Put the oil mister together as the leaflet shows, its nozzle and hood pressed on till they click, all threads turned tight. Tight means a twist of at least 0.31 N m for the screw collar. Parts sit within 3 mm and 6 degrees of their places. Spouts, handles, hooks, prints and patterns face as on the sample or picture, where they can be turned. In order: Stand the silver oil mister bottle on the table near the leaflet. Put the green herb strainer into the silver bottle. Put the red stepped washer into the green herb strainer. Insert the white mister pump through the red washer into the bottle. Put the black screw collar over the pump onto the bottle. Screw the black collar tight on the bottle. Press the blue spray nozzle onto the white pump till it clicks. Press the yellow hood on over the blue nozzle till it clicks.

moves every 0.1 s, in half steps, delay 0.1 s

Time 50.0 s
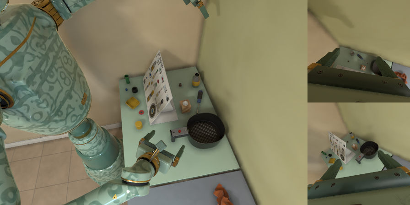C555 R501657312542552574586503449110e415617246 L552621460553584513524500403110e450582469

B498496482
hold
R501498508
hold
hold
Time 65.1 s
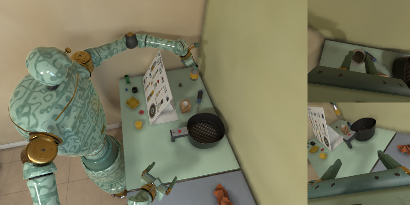C555 R498722305546553572583503445110e406687238 L554716467554584506511500401035e453665479

L461402461500508500500
L460408453500508500500
L459414447500508500500e487462510
L457422441500508500500
L453428433500508500500
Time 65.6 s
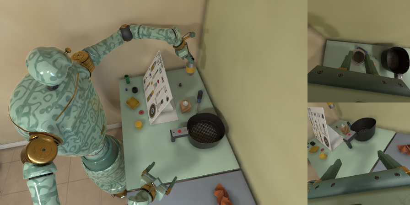C555 R497722305546553572583503445110e406687238 L544691456554584502503500400035e449655484

L451436426498508499500
L449442422500508500500
L449450417500506500500
L450458413500506500500
L450462410499506502500
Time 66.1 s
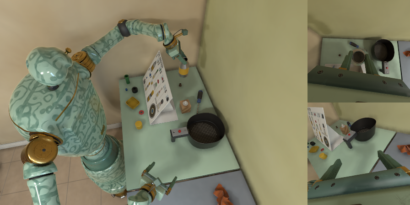C555 R497722305546553572583503445110e406687238 L530674435555584499497500400035e449647483

L447464411499506502500e516460472
L447466411500506500500
L448464409500506500500
L447468411499506502500
L447474411500508500500
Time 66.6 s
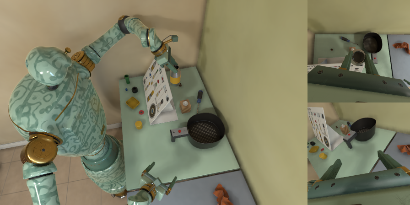C555 R497722305546553572583503445110e406687238 L516665411554584496491500400035e454637475

L445484409500508500500
L444498411499508502500
L445520417500508500500
L447544423500508500500
L454566438500510500500
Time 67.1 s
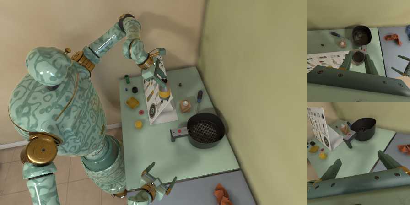C555 R497722305546553572583503445110e406687238 L503662389553584492485500401035e459628461

L462582454500510500500
L470592470499508502500
L476598479499506502500
L481600486500506500500
L483602490500506500500
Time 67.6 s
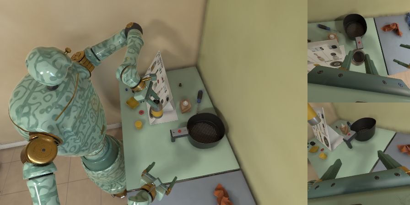C555 R497722305546553572583503445110e406687238 L492687374553584488477500403035e466638453

L483600492500506500500
L483600492500506500500
L482604491502506501500
L483602492502506501500
L485596494500506500500
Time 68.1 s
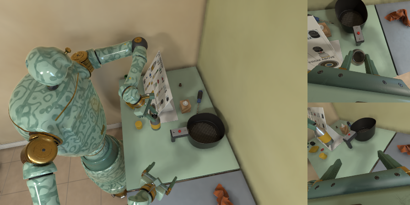C555 R497722305546553572583503445110e406687238 L487716371552584485471500404035e470657450

L486588495500506500500
L488566496
L492542497500502500500
L496520499
hold
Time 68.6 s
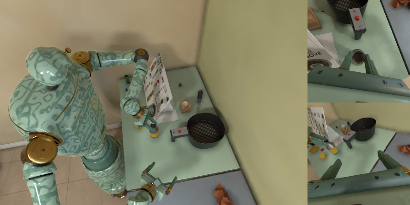C555 R497722305546553572583503445110e406687238 L484737370551584482467500405035e470672448

hold
hold
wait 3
L502510501
L502522501
L500526500
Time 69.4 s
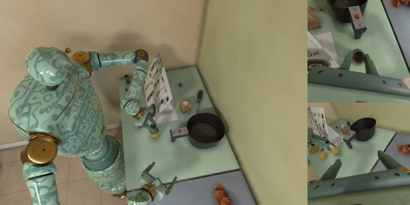C555 R497722305546553572583503445110e406687238 L484739370551584482467500405035e469673448

L499524502
L499520502
L499514502
L499512502
hold
